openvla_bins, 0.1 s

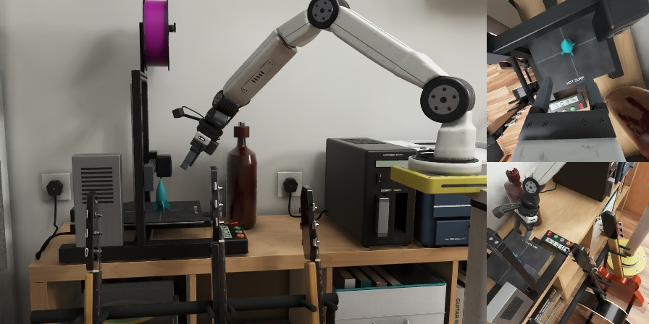R -147 3 1264, -55 82 18, 12 -14 98, 50. Camera 406, 0 -99 -15

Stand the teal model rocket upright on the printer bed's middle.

done
